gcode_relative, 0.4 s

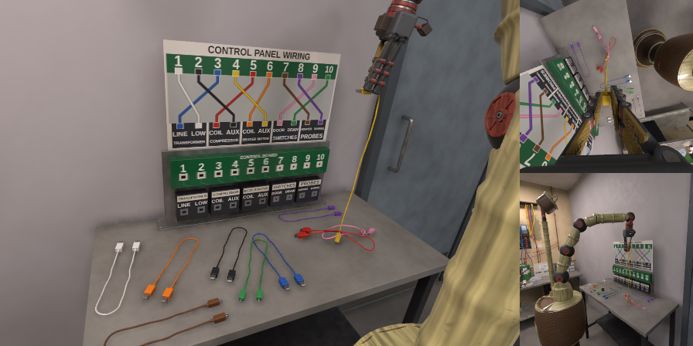R 609 -159 533, 3 20 -98, -99 14 0, 18. Base. Camera -116 371 612, 87 -28 -40, -27 -96 8

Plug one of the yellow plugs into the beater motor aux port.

G91 G1 X0.4 Y-9.2 Z67.3 A0.2 B-0.1 C-6.3 S0.0
